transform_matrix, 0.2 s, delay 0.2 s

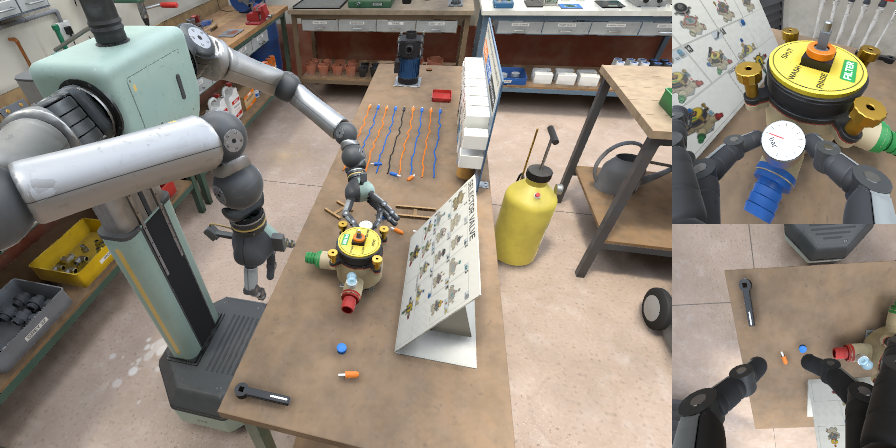R 451 -297 290, 1 0 -100, -1 100 0, 32, tips 0 -26 145, 23 98 133, 0 24 147, -23 103 129. L 581 103 115, 30 -82 -48, -94 -35 0, 36, tips 0 27 145, 23 -91 138, 0 -27 146, -23 -92 138. Base. Camera 723 -735 857, -20 73 -65, 97 23 -5
right matrix: -1.000 -0.012 0.011 0.451 -0.012 1.000 0.001 -0.297 -0.011 0.001 -1.000 0.290; gripper: 0.032; thumb: 0.000 -0.026 0.145; index: 0.023 0.098 0.133; middle: 0.000 0.024 0.147; ring: -0.023 0.103 0.129
left matrix: 0.164 -0.938 0.304 0.581 -0.452 -0.345 -0.823 0.103 0.877 -0.002 -0.481 0.115; gripper: 0.036; thumb: 0.000 0.027 0.145; index: 0.023 -0.091 0.138; middle: 0.000 -0.027 0.146; ring: -0.023 -0.092 0.138
base: 0.000 0.000 0.000

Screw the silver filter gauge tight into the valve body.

right matrix: -1.000 -0.011 0.009 0.453 -0.011 1.000 0.003 -0.298 -0.009 0.003 -1.000 0.289; thumb: 0.000 -0.025 0.145; index: 0.023 0.103 0.129; ring: -0.023 0.102 0.129
left matrix: -0.072 -0.990 -0.121 0.584 -0.483 0.141 -0.864 0.105 0.873 -0.004 -0.489 0.113; gripper: 0.021; thumb: 0.000 0.018 0.142; index: 0.023 -0.080 0.143; middle: 0.000 -0.012 0.142; ring: -0.023 -0.083 0.142
